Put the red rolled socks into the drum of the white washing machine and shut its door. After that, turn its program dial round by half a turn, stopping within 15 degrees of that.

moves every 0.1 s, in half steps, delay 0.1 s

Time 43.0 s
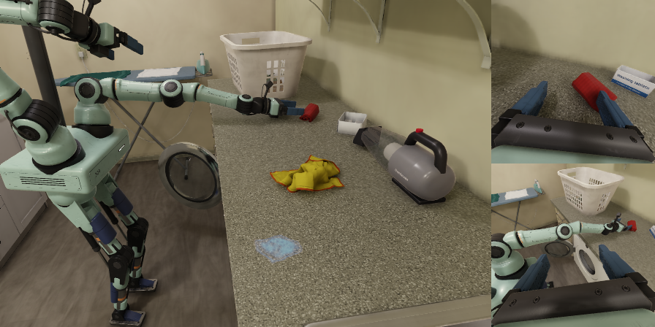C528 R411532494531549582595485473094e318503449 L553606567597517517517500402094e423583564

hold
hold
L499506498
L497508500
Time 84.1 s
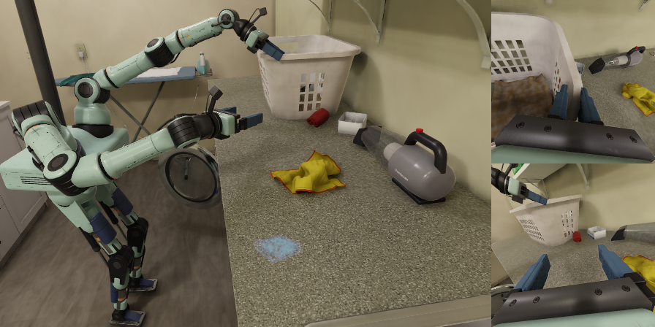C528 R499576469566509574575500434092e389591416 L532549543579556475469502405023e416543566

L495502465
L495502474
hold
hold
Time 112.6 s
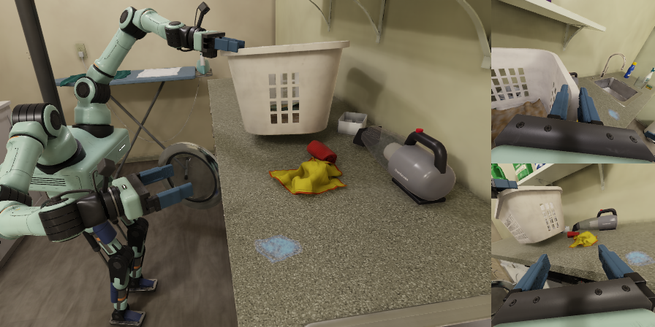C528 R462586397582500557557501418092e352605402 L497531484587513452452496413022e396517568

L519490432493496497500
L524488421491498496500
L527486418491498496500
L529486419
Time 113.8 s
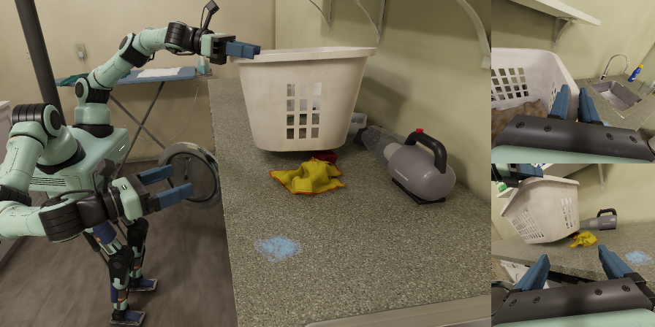C528 R462586397582500557557501418092e352605402 L507531451589515457458495410022e404536531

L508514482498502495500
L508514482498502495500
L508508486
L506502492495502496500
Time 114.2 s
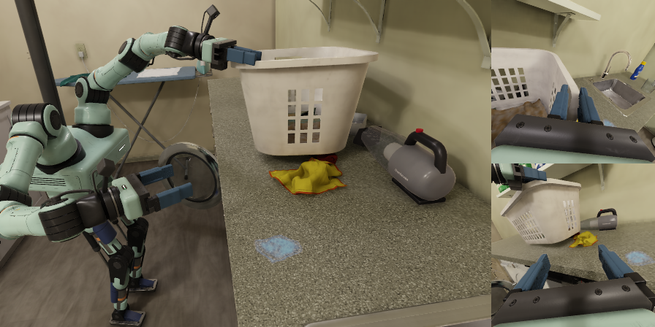C528 R462586397582500557557501418092e352605402 L507534449590516458458498409022e404540526

hold
hold
hold
L508492490494502498500
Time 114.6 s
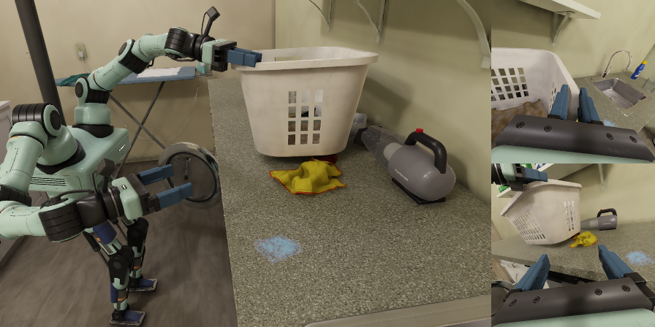C528 R462586397582500557557501418092e352605402 L507535448590516458458498409022e404540526

L507492488496504500500
L493494486496504500500
L474496489
L456498491
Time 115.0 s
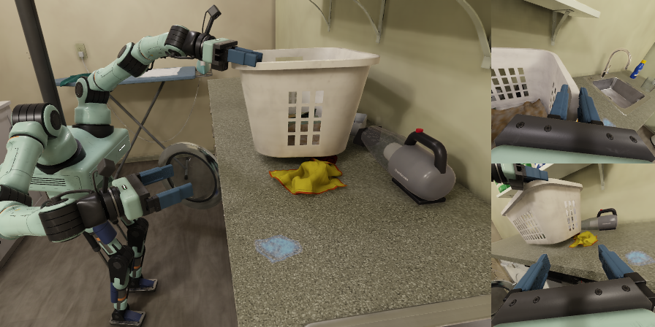C528 R462587397582500557557501418092e352605402 L506534447589517458457498410022e404540525

L446498495496504498500
L441498495
L437498496497502501500
L435498495
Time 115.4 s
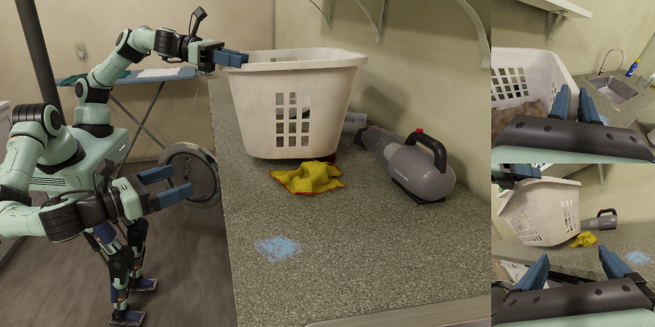C528 R462586397582500557557501418092e352605402 L496534446588516456455498411022e401530533

L433498494e471456518
L436498493498502499500e472460515
L436498493e472464515
L438496494e479470515
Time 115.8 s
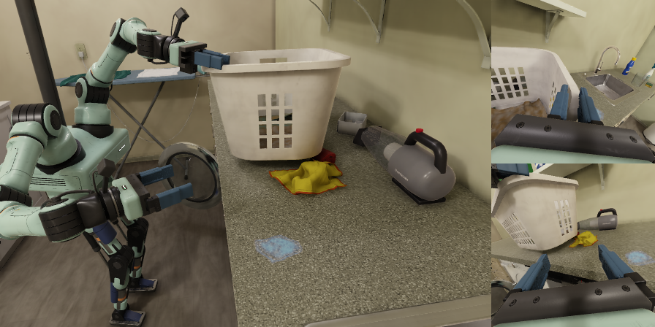C528 R462587397582500557557501418092e352605402 L485535445588517455455497411022e396523537

L442496493498502499500e480474511
L454496496e485480509
L475496498e491490505
Le499496502
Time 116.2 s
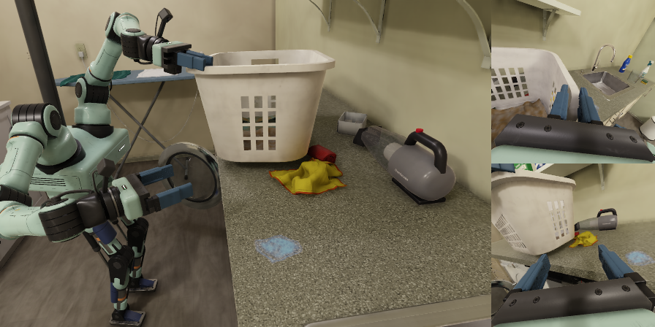C528 R462586397582500557557501418092e352605402 L476535444587518454454498411022e393519539

hold
hold
hold
hold
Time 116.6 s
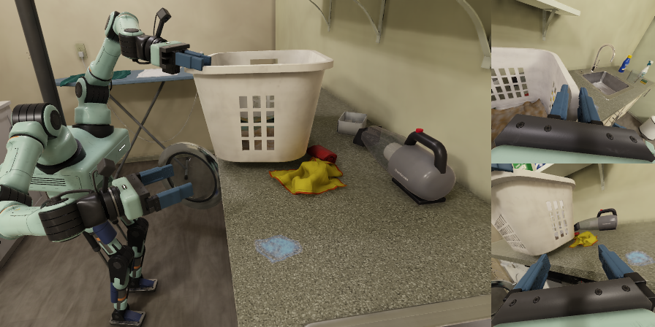C528 R462587397582500557557501418092e352605402 L476535444587518454454498411022e393519539

hold
L500494500
L500492500498498499500
hold
hold
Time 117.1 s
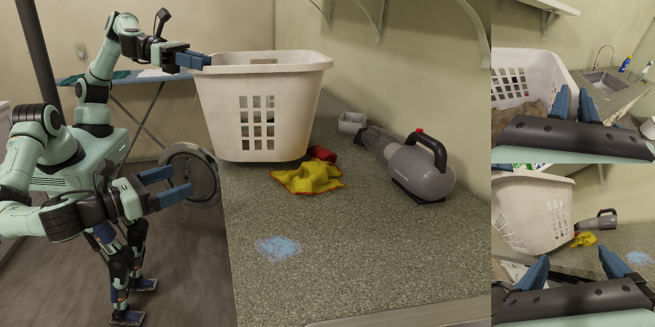C528 R462586397582500557557501418092e352605402 L476534444587518454454497411022e393519539

L498498499
hold
L499496502
L499482513494500498500
L504466528491500496500
L523460540489500495500
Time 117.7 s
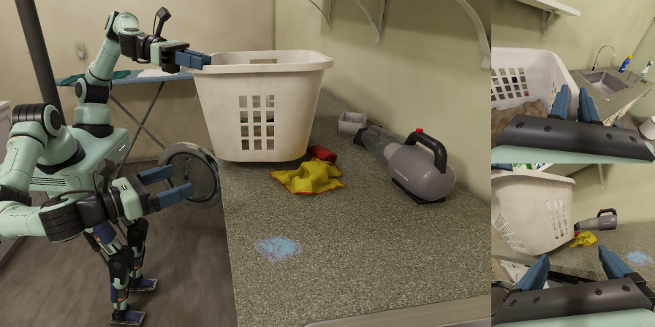C528 R462586397582500557557501418092e352605402 L476534444587518454454497411022e393519539

L547466543491500496500
L573482537
L588494528
L596504520499500497500
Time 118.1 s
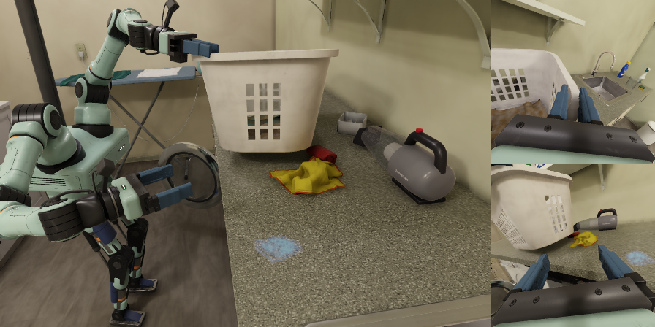C528 R462586397582500557557501418092e352605402 L484528452587515454454493411022e396519543

L596502520
L588504517499500497500
L575506512501500498500
L556510501
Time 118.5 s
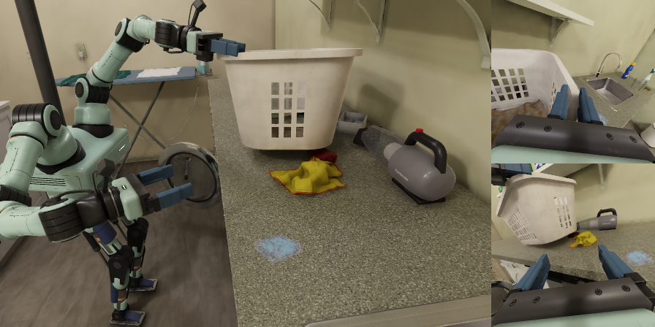C528 R462586397582500557557501418092e352605402 L501530455587516453453494412022e402528539

L536512491502498501500
L523514486504498502500
L517518481506500502500
L514520482504500502500
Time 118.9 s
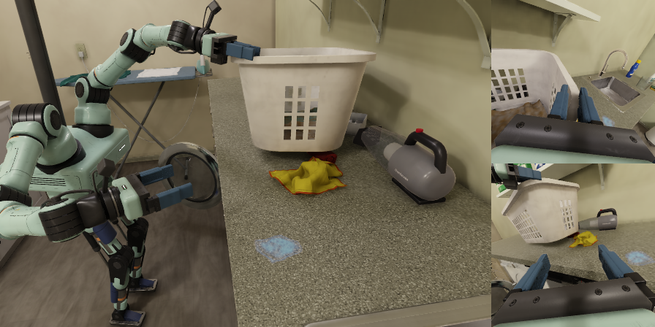C528 R462586397582500557557501418092e352605402 L507533454587519454454497411022e405535533

L514522482504500502500
L508518486504502502500
hold
hold
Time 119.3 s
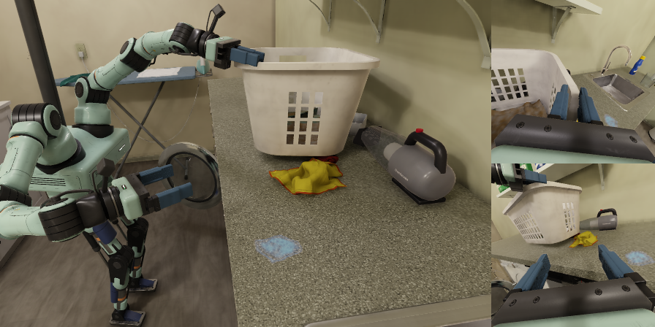C528 R462586397582500557557501418092e352605402 L509535451587521455455499411022e405540528

hold
hold
L498500499500504504500
L494498500502508505500
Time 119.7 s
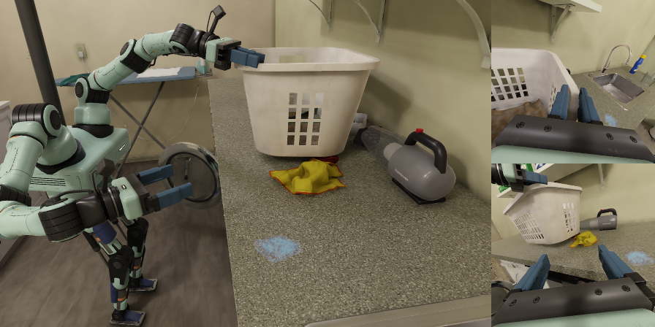C528 R462586397582500557557501418092e352605402 L509536451587521455454499411022e405540528

L490494498503510508500
L487492499503510508500
L486492498503512508500
L483492499502512510500
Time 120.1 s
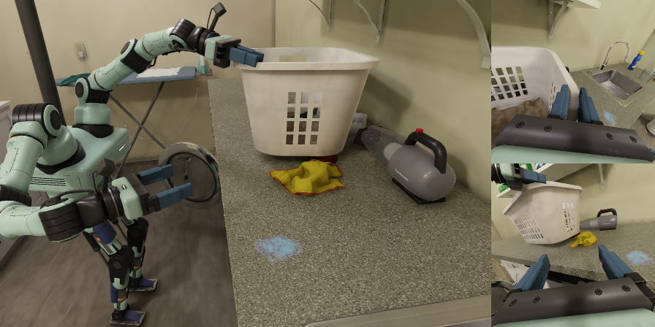C528 R462586397582500557557501418092e352605402 L508535451584525453451499413022e406540528

L481490499502512510500
L479490498500512511500
L479492498500514511500
L481492499501512509500
